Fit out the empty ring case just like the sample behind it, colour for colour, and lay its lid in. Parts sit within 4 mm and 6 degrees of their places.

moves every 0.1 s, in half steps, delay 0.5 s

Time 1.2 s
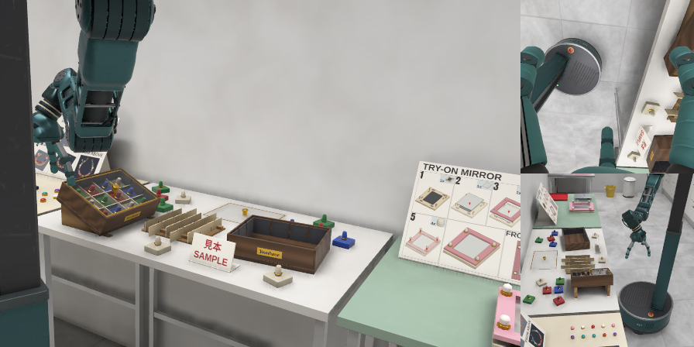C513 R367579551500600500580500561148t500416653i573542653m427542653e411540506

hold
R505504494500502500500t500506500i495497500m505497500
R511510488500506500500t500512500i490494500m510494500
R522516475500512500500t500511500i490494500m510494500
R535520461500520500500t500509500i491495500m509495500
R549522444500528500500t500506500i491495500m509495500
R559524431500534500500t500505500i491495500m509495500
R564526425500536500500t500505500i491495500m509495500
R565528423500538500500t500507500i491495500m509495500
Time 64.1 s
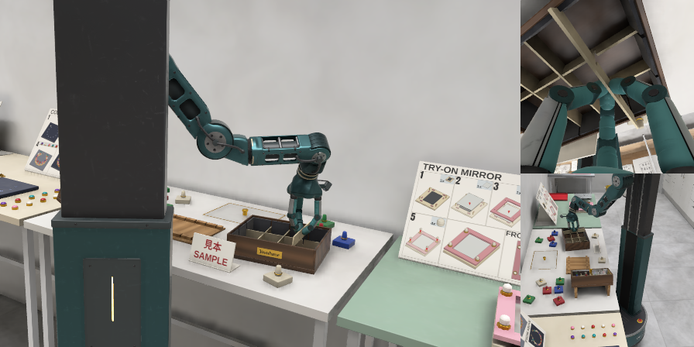C513 R535612569497599488516488402000t500493651i509505652m494503651e474549551

hold
R499510501
R500518500501500499500
R500524500
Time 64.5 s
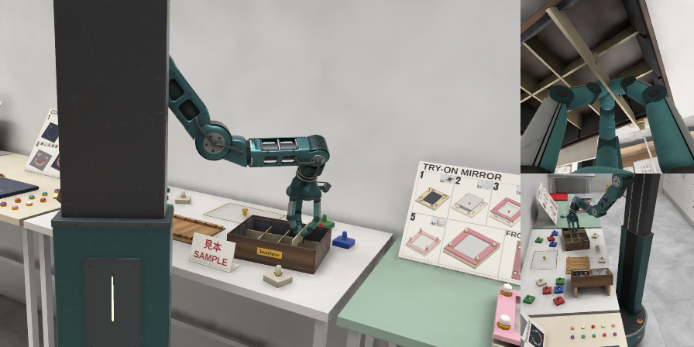C513 R534613569497599489516490402000t500493651i509505652m494503651e473549550

R500526503
R499528501
R500526500
R500520500
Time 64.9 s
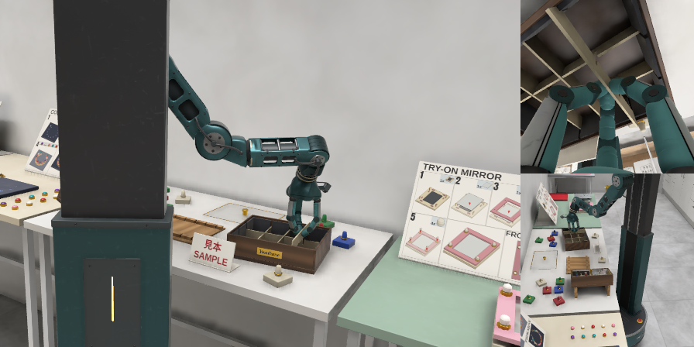C513 R534613569497599489516490402000t500493651i509505652m494503651e473549550

R500514500
R500508500
hold
hold
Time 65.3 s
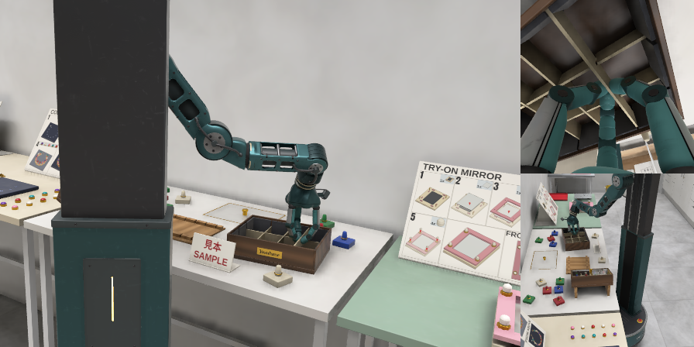C513 R534619569498599490516490402000t500493651i509505652m494503651e474549550

Rt500513492
R500498500t500507495i487493491m511494491
Rt500496500i499499498m498501498
R500496500t500488501i507504500m489506501
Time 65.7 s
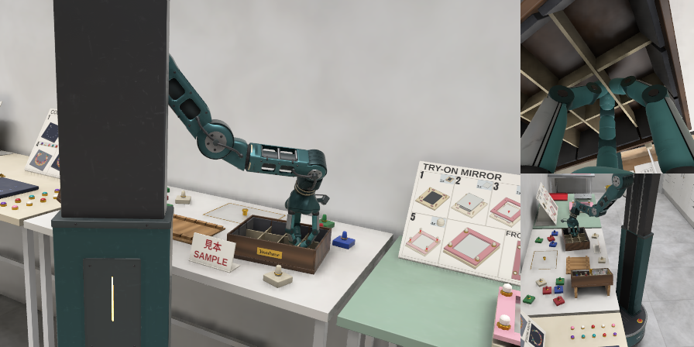C513 R534622569498599490516490402000t500493651i509505652m494503651e474549550

R500488500t500487502i508505501m488507502
R500476500t500489501i508505501m488507502
R499454501t500496501i504502501m495503501
R497438503
R492440512
R482452525
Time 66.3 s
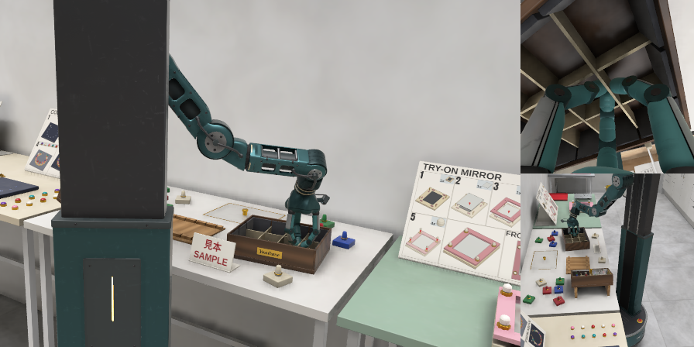C513 R534622569498599490516490402003t500491651i511506651m493504650e474549550

R469466542
R458478559501500501500m501500500
R446488573503498500500
R438494581
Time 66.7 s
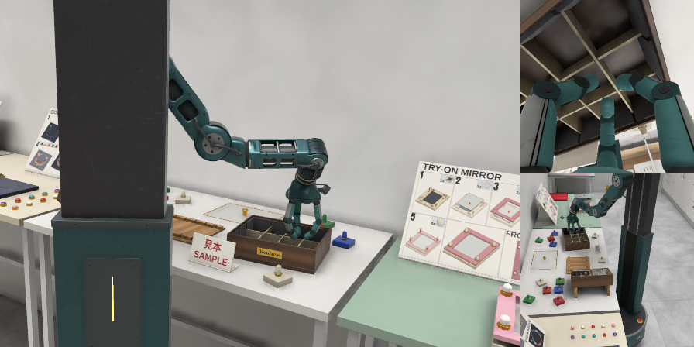C513 R534613569498599490516490402026t500479653i518511652m481511652e473550550

R432500582
R431502580503500500500
R431504577504498501500
R431506577
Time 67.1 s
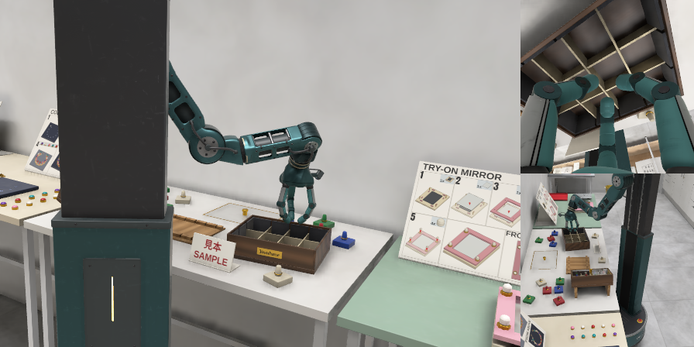C513 R528605578498599490516491402025t500479653i518510652m482511653e468553553

R426508576503498500500
R423508573
R422508572503500500500
R422508569503500500500
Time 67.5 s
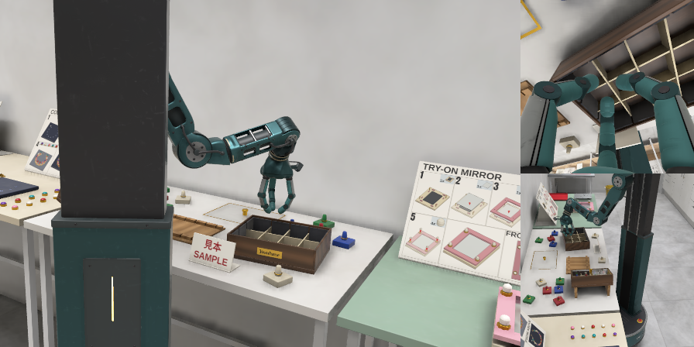C513 R514605595499600491517492402025t500479653i518510652m482510652e458557559

R420510568506498500500
R417510565
R414510562
R413510561503498500500
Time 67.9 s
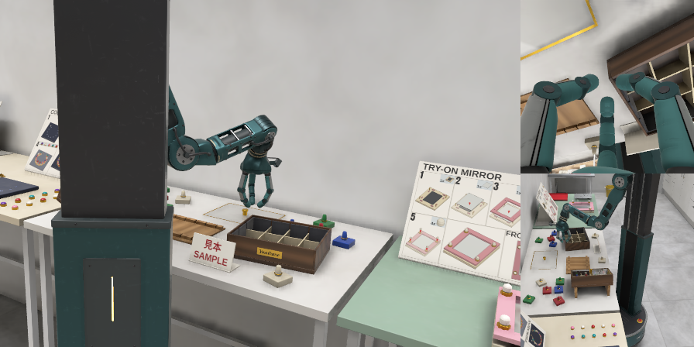C513 R501606609499600493518493402025t500479653i518510652m482510652e449560562

R412510560
R411508557503498500500
R411510554
R410510553504500501500
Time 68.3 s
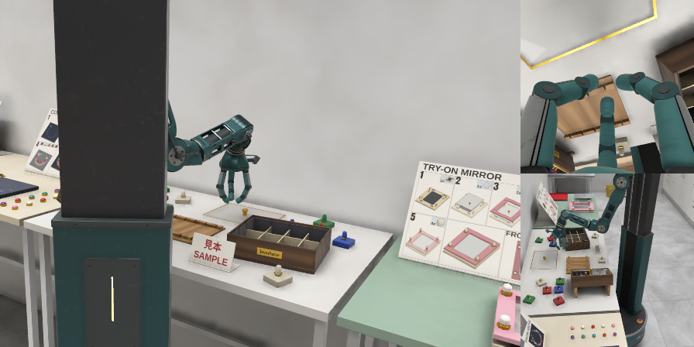C513 R482608626499600495519495402025t500479653i518510652m482510652e441562564

R408510551
R405510549504498501500
R405512546503498500500
R408512543504498498500
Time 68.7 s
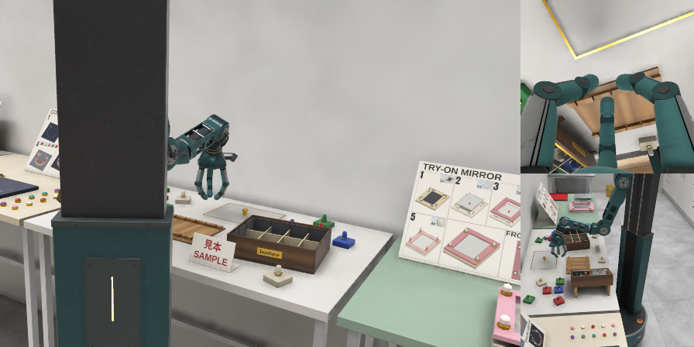C513 R463610639500600496520496402025t500479653i518510652m482510652e435562567

R418512535
R432514526
R453516519501500501500
R471514511
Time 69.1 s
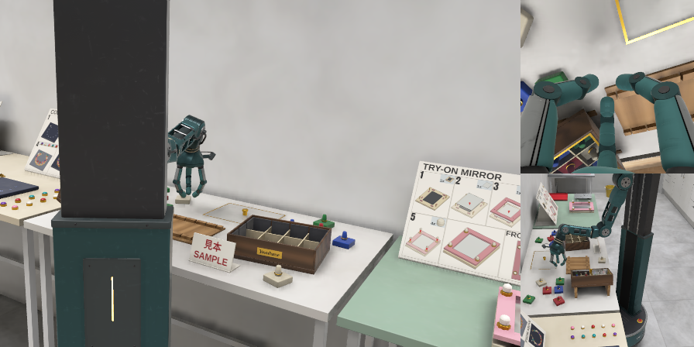C513 R444612650499600498520498402025t500479653i518510652m482510652e430562571

R487508505
hold
hold
R500512500t500504500i498499500m502499500
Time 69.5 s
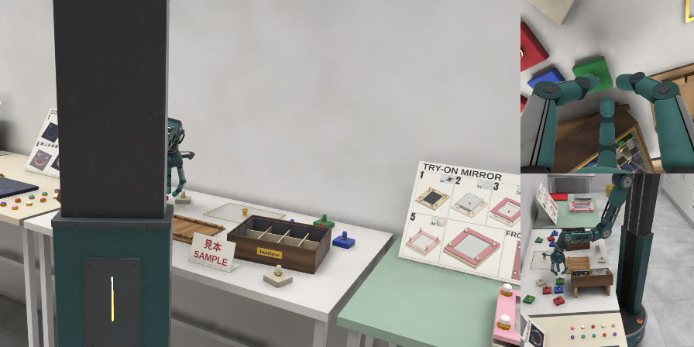C513 R428615657501600499521499402025t500479653i518510652m482510652e425561575

R497524500t500506500i496498500m504497500
R497522500t500506500i496498500
R499510501t500506500i496497500m505497500
Rt500506500i496497500m505497500
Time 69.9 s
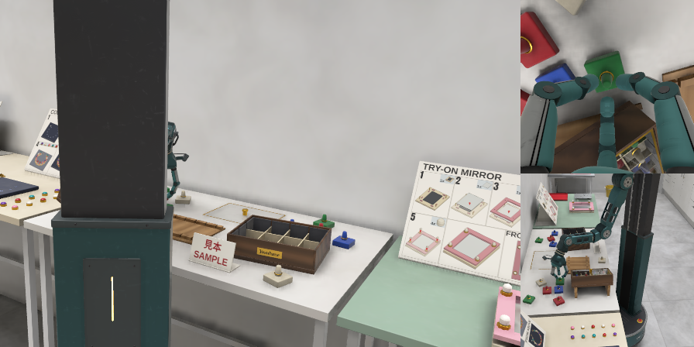C513 R422617659500600500521500402025t500479653i518510652m482510652e423560576

Rt500506500i495497500m505497500
R500494500t500501500i498499500m505497500
R501486499t500507496i492496495m508496495
R508464494t500513492i485491490m515491490
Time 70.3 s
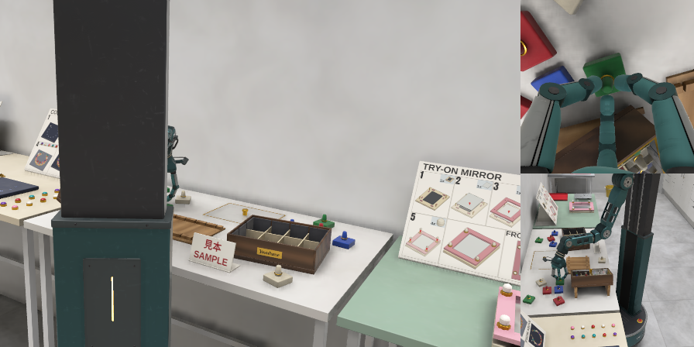C513 R422620659500600500521500402018t500484653i516509653m485509653e423560576

R518442487t500518490i479488486m520488485
R532434475500498500500t500516491
R547440464500496500500
R565456451500496500500
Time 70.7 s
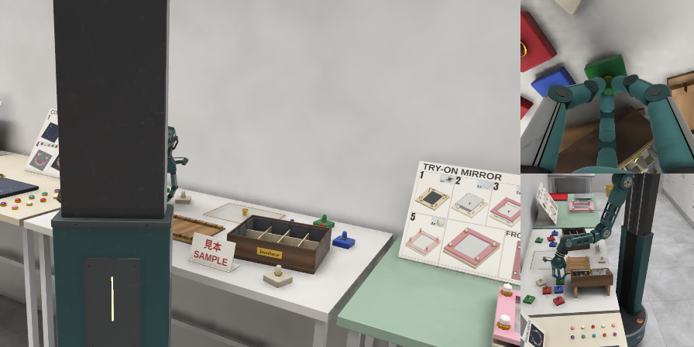C513 R422621659500600500521500402010t500489654i513507654m488507654e423560576

R576466445500496500500
R581478439497496500500
R581482439497496500500
R581488439499496499500
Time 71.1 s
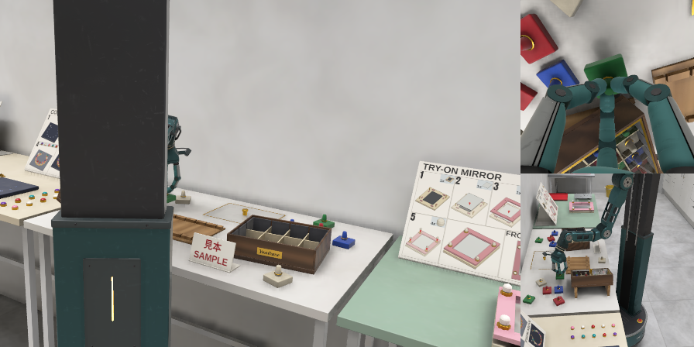C513 R425610656500600500522500402007t500490652i512507652m490506652e424561574

R581492439499494499500
R584494439
R583496440499496499500
R581496439499496499500
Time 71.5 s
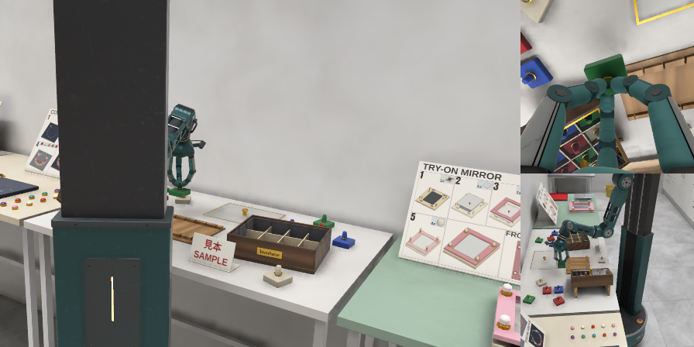C513 R440602645500600501525501403007t500490652i512507652m490506652e428563566

R581496439499496501500
R583498440499496501500
R584500439499494499500
R583500438
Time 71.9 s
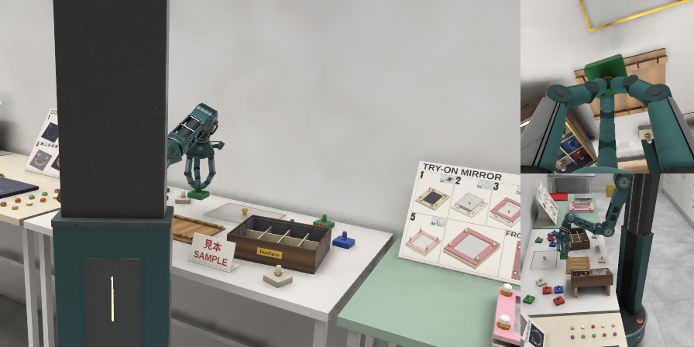C513 R458600632500600501528501404007t500490652i512507652m490506652e432564561

R581500439499496499500
R581504439499496499500
R579504442499496499500
R569508449497496500500
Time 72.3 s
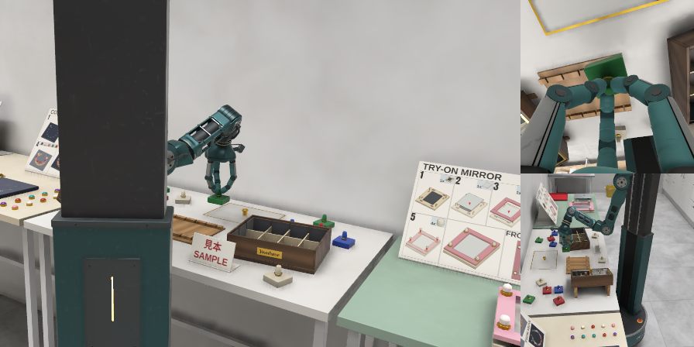C513 R475600619499600501531501405007t500490652i512507652m490506652e437564558

R555510458
R537512472500498500500
R522510482
R510506493
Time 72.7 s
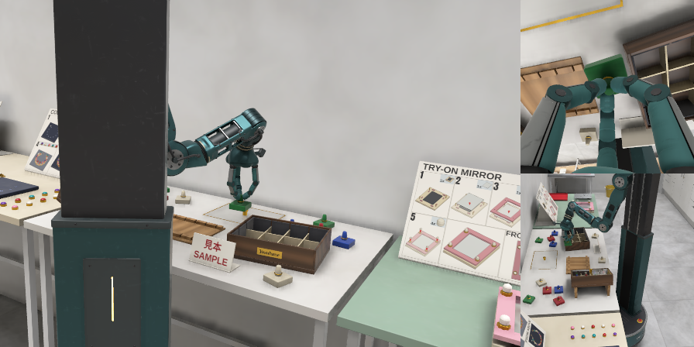C513 R491600608500600501534501406007t500490652i512507652m490506652e445562557

R503502497499500499500
hold
hold
R499514501500502500500
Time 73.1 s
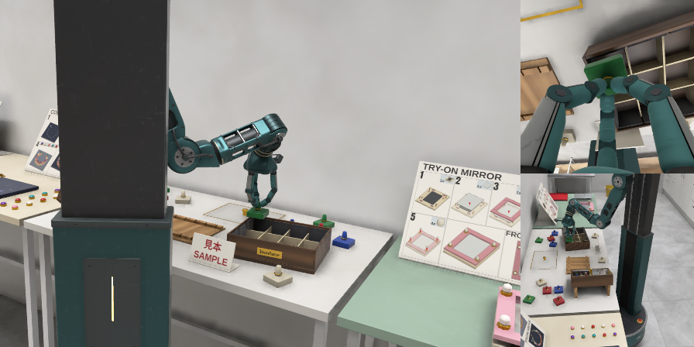C513 R505602597499600500536500407007t500490652i512507652m490506652e452560556

R497528503
R496532504500502500500
R496528504
R497522503
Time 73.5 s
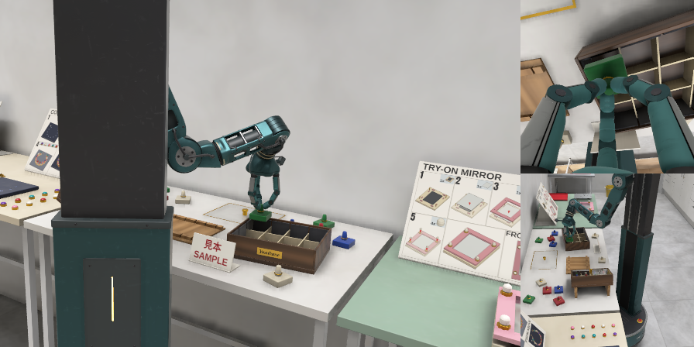C513 R506603596500600500537500407007t500490652i512507652m490506652e453560556

R499516504501500499500
R500510503
R501506501
R501506501
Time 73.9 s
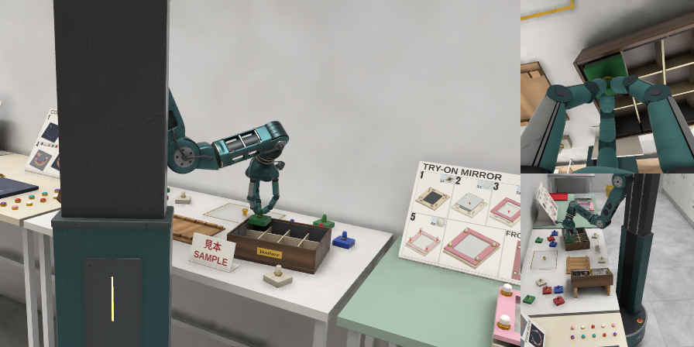C513 R506607596500600500536500407007t500490652i512507652m490506652e452560556

R501510501
R501514499501500499500
R500518497504500498500
R500518497507500498500
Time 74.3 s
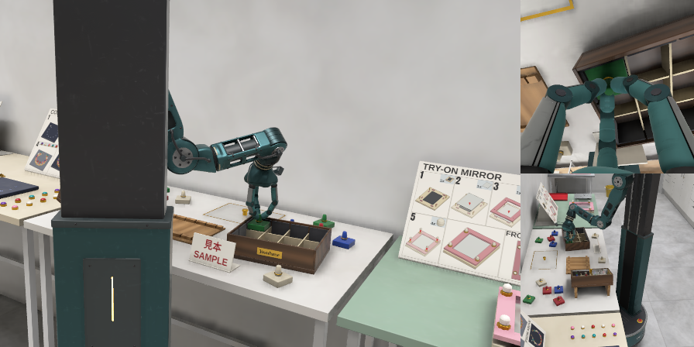C513 R506611597500600500535500406007t500490652i512507652m490506652e451561556

R500518497507500498500m520490487
R500516497m520490487
R499514499m520490487
R500508500m520490487
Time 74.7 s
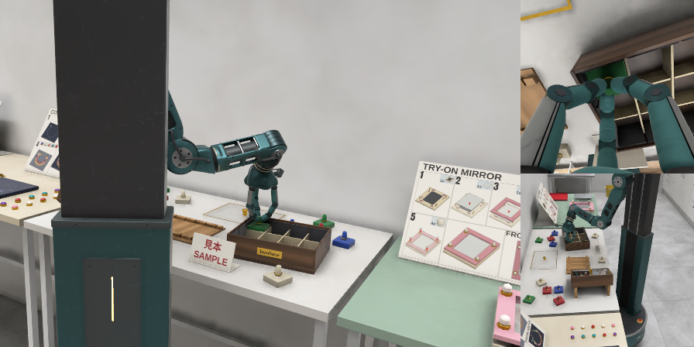C513 R506613597501600500535500406007t500490652i512507652m490506652e451561556

Rm520490487
Rm520490487
Rm520490487
Rt500511494i485491491m515493491
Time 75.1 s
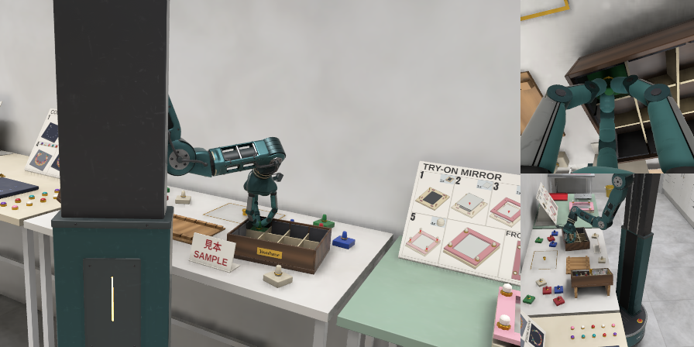C513 R506617596501600504535504407007t500490652i512507652m490506652e449561554

Rt500504498i495497497m505497497
R500498500t500499500i501500500m499500500
Rt500499500
R500496500t500498500i501501500m499501500
R500488500t500498500i502501500m498501500
R499476499t500493499i505503499m495503499
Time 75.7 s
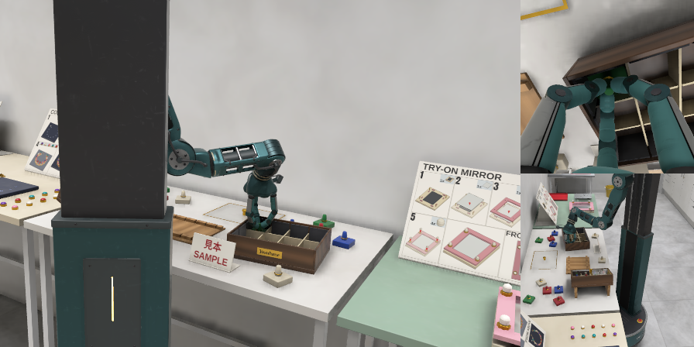C513 R506618596501600504535504407007t500490652i512507652m490506652e449561554

R491456497500502500500t500493500i505503500m495503500
R481444494500504500500t500494500i503502500
R464452486499506501500
R445470476499510501500i499500500
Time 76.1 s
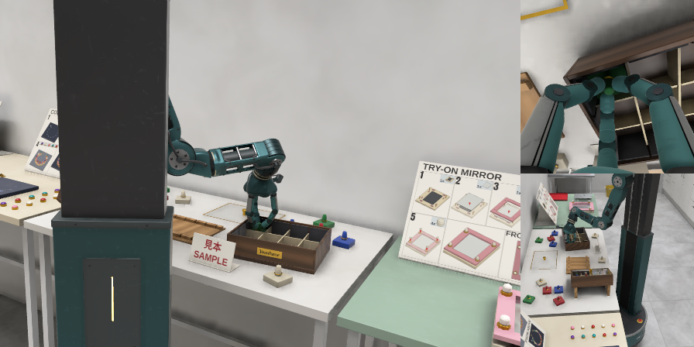C513 R506617596501600504535504407012t500487653i514508653m488507653e449561554

R425486469499516501500
R411498464499520501500
R402506461499520501500
R401512460499520501500
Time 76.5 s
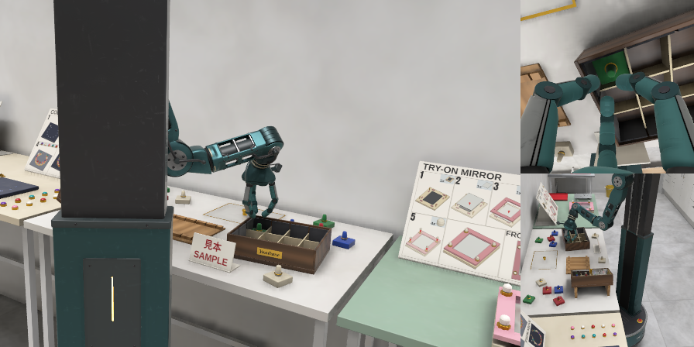C513 R504609595502600505534504406023t500481653i518510652m483510652e448562554

R401516460499520501500
R402520458497520503500
R404522460496520502500
R402522461497520500500
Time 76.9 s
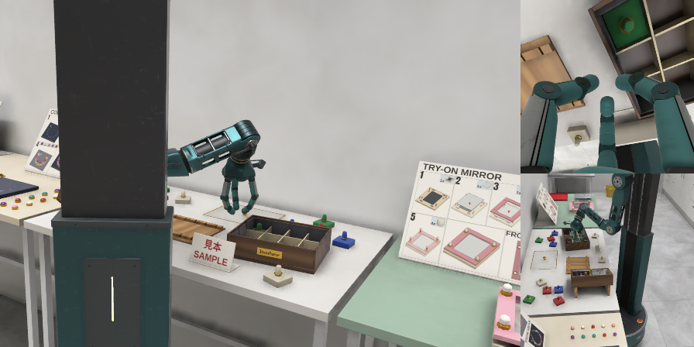C513 R487605588502600504522503403024t500480653i518510652m483510652e433566548

R401522460499520501500
R404522460499520501500
R415522465499518501500
R431522471499514501500
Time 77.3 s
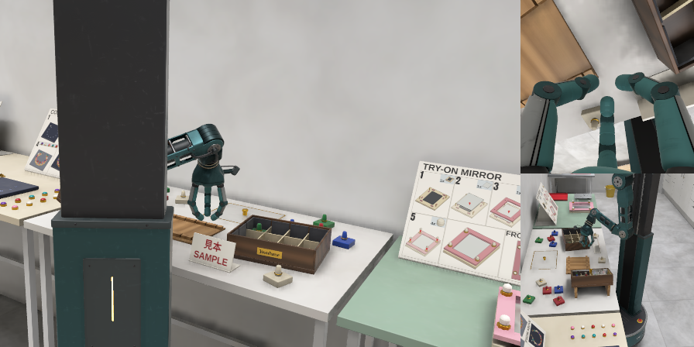C513 R466609579501600502507502400023t500480653i517510652m483510652e409565539

R453520480499510501500
R471516487
R487510493500502500500
hold
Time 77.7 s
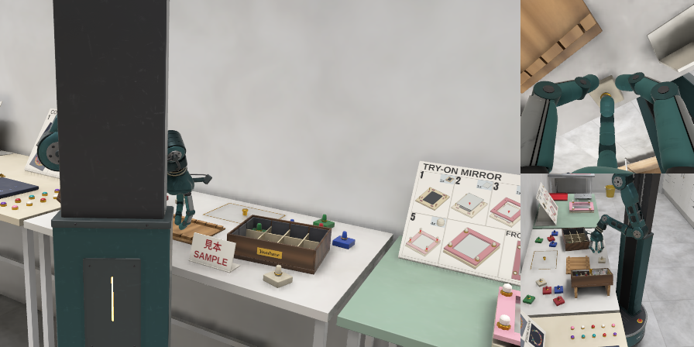C513 R445613571501600501492501400023t500480653i517510652m483510652e385556530

hold
hold
R500512500t500505500i496498500m504497500
R499524499
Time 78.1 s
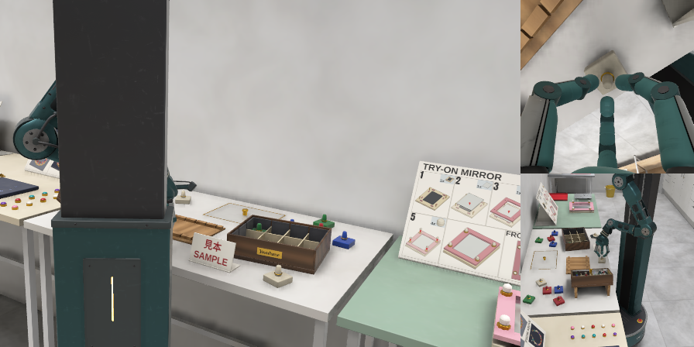C513 R437617567500600500487500401023t500480653i517510652m483510652e375549523

R499520499t500505500i496498500m505497500
R500510500t500505500i496498500m505497500
Rt500505500i496498500m505497500
Rt500505500i496498500m505497500
R500494500t500503498i496498498m504497497
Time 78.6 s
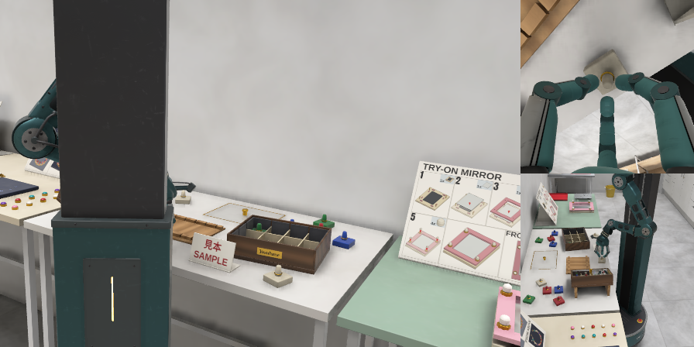C513 R436618567500600500486500401022t500481653i517510652m483510653e374548523

R501486501t500509495i489494493m512493492
R509462503t500515491i482489487m519489486
R523438505500498500500t500516491i480489487m520488486
R544424511501494499500
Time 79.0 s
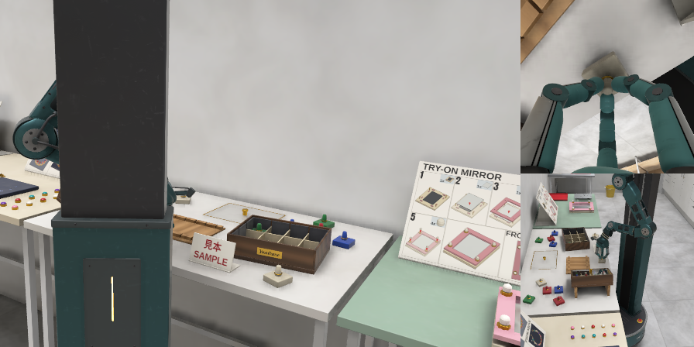C513 R436621567500600500486500401011t500487653i513507653m489507653e375549523

R566422515503492500500m519489487
R584432518503492500500
R600448522503490497500
R607468523503488497500
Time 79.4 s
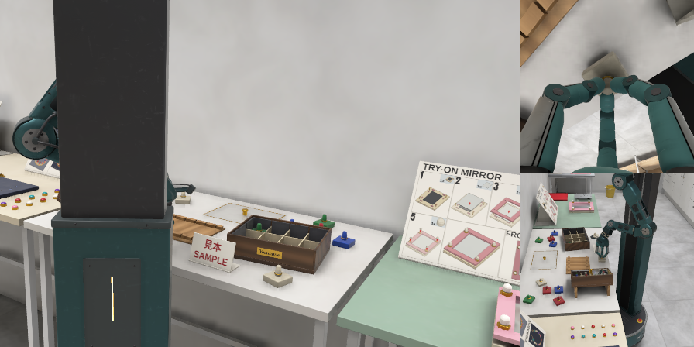C513 R436617567500600500486500401007t500488652i511506652m490506652e374549523

R608484522504488498500
R605496522504488498500
R604502523504488498500
R604508523504488498500
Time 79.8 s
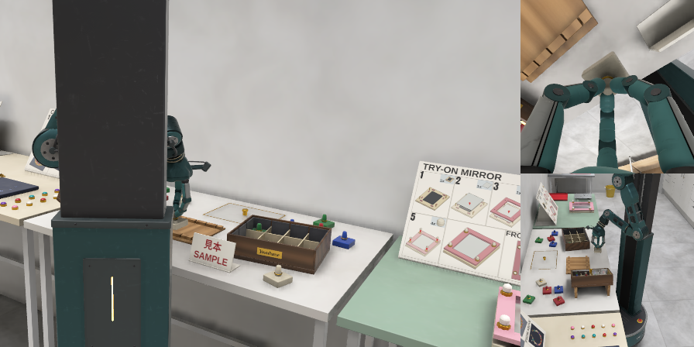C513 R449602570501600502491502400007t500489652i511506652m490506652e385557534

R601512523504488498500
R591514519503490497500
R577514517504492496500
R551514512
